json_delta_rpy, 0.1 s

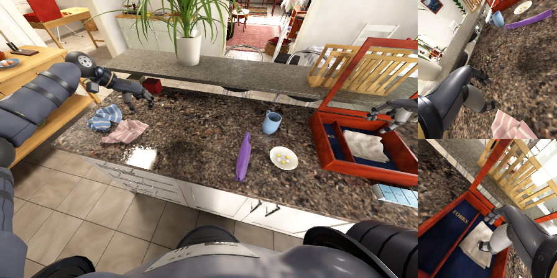R 436 -688 165, 0 0 -100, 98 -20 0, 53, tips 15 13 124, 24 81 126, 6 80 125, -10 41 65, -22 39 60. L 627 230 160, 1 -2 -100, -32 95 -2, 44, tips 15 -17 124, 23 -76 125, 6 -77 125, -10 -40 66, -22 -39 59. Base. Head -6 52. Camera 125 -8 547, 62 -6 -78, -10 -100 0

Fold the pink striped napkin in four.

{"right": {"position": {"x": -3.5, "y": 7.4, "z": 4.5}, "rotation": {"roll": -0.2, "pitch": 0.2, "yaw": 0.5}, "grip": 0.54}}
